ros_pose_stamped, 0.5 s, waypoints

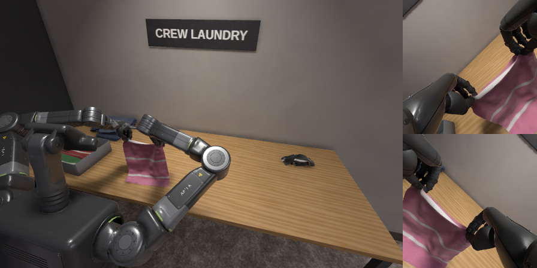R 530 -61 226, 16 3 -99, 97 20 16, 0, tips 14 45 122, 17 57 125, 4 57 125, -13 51 122, -28 53 109. L 531 117 225, 16 -2 -99, -97 17 -16, 0, tips 16 -48 122, 28 -55 125, 3 -55 126, -13 -49 122, -28 -51 109. Base. Camera -155 -466 733, 84 22 -50, 27 -96 2
right_pose: {position: {x: 0.5303, y: -0.0614, z: 0.2260}, orientation: {x: 0.628, y: 0.774, z: 0.062, w: 0.050}}
right_gripper: {position: 0.0000}
right_thumb: {thumb_x: 0.0139, thumb_y: 0.0450, thumb_z: 0.1216}
right_index: {index_x: 0.0170, index_y: 0.0570, index_z: 0.1254}
right_middle: {middle_x: 0.0042, middle_y: 0.0567, middle_z: 0.1246}
right_ring: {ring_x: -0.0126, ring_y: 0.0508, ring_z: 0.1216}
right_little: {little_x: -0.0280, little_y: 0.0528, little_z: 0.1092}
left_pose: {position: {x: 0.5314, y: 0.1175, z: 0.2253}, orientation: {x: -0.640, y: 0.764, z: -0.060, w: 0.054}}
left_gripper: {position: 0.0000}
left_thumb: {thumb_x: 0.0164, thumb_y: -0.0476, thumb_z: 0.1216}
left_index: {index_x: 0.0282, index_y: -0.0552, index_z: 0.1253}
left_middle: {middle_x: 0.0035, middle_y: -0.0553, middle_z: 0.1256}
left_ring: {ring_x: -0.0126, ring_y: -0.0495, ring_z: 0.1218}
left_little: {little_x: -0.0275, little_y: -0.0514, little_z: 0.1090}
base: {forward: 0.0000, left: 0.0000, turn_left: 0.000}

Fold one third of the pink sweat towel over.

right_pose: {position: {x: 0.5787, y: -0.0609, z: 0.1953}, orientation: {x: 0.629, y: 0.775, z: 0.051, w: 0.041}}
right_thumb: {thumb_x: 0.0191, thumb_y: 0.0701, thumb_z: 0.1084}
right_index: {index_x: 0.0199, index_y: 0.0362, index_z: 0.1164}
right_middle: {middle_x: 0.0049, middle_y: 0.0480, middle_z: 0.1211}
right_ring: {ring_x: -0.0126, ring_y: 0.0516, ring_z: 0.1216}
left_pose: {position: {x: 0.5793, y: 0.1190, z: 0.1951}, orientation: {x: -0.641, y: 0.765, z: -0.051, w: 0.045}}
left_thumb: {thumb_x: 0.0189, thumb_y: -0.0716, thumb_z: 0.1071}
left_index: {index_x: 0.0201, index_y: -0.0382, index_z: 0.1177}
left_middle: {middle_x: 0.0045, middle_y: -0.0450, middle_z: 0.1207}
left_ring: {ring_x: -0.0126, ring_y: -0.0494, ring_z: 0.1218}
left_little: {little_x: -0.0274, little_y: -0.0521, little_z: 0.1090}
base: {forward: 0.0001, left: -0.0001, turn_left: 0.000}
